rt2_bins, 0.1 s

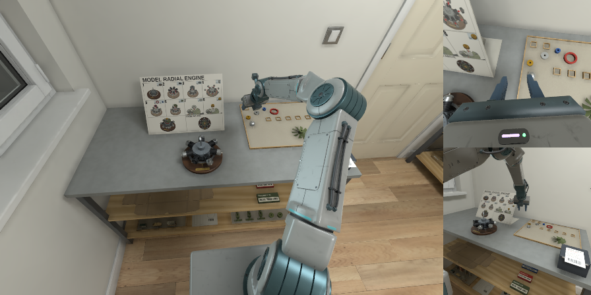R 801 -61 172, 57 13 -81, 23 -97 1, 42. Base. Head -5 48. Camera 2 143 768, 67 -6 -74, -9 -100 0

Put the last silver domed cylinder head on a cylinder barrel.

0 132 122 119 129 124 122 157 128 128 128 128 128
